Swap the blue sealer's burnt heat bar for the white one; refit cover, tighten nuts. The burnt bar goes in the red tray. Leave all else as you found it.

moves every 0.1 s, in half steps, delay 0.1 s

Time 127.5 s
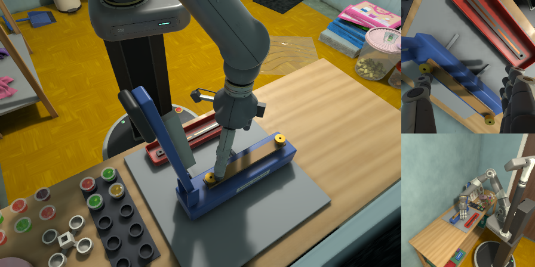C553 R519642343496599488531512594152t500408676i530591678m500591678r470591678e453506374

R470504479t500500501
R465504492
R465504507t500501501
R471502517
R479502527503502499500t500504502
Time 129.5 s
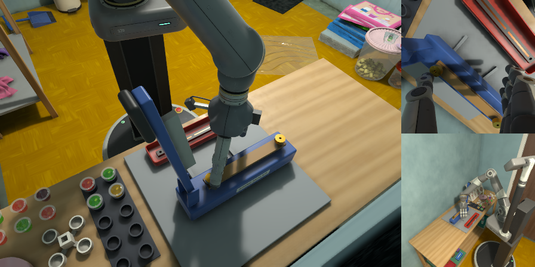C553 R515643338497599488529512595152t500408677i530591678m500591678r470591678e450507373

R479504530t500503501
R491502534
R504502535t500506503
R516502531t500507503
R529502522t500508504
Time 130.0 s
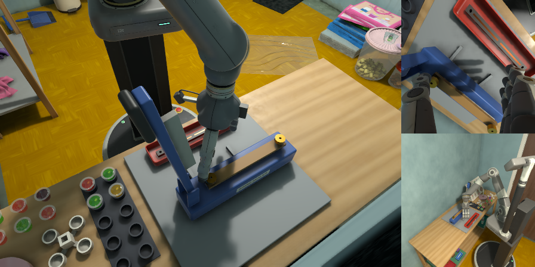C553 R510643345497599489531512594152t500404674i530591678m500591678r470591678e448503376

R536504510t500509504
R535504496t500509504
R529506483
R520506475t500507503
R509506470
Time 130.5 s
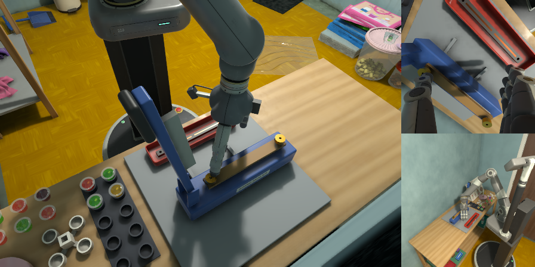C553 R518642346496599488532513594152t500408676i530591678m500591678r470591678e453505376

R494506468e480522478
R483508471t500502501
R471508478t500499500
R463508491t500498499
R461506506t500499499
